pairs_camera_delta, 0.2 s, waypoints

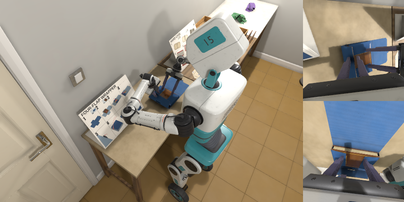R 126 -81 1575, -35 88 32, 80 46 -38, 80. L 39 -55 1511, 24 35 91, 56 -81 16, 25. Base. Camera 1207, 0 -64 -77

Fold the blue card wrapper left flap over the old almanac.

R: position x=+1 y=+4 z=+5 rotation rx=+0.3 ry=+0.2 rz=-0.5 grip=+1 | L: position x=-22 y=+10 z=-30 rotation rx=+6.1 ry=+3.5 rz=-3.0 grip=-5 | base forward=+0 left=+0 turn_left=+0.0
